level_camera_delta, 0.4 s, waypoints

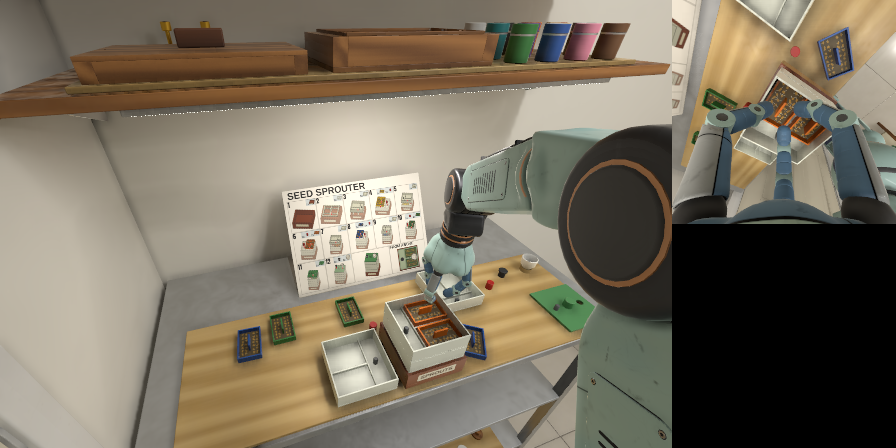R 218 489 470, -3 100 8, 34 9 -94, 28, tips 0 -22 147, 19 11 147, -19 11 147. Base. Head -16 34. Camera 662, 0 56 83, 100 0 0

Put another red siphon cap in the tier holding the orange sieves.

R626532592503453494504t500499500i501501500m499501500
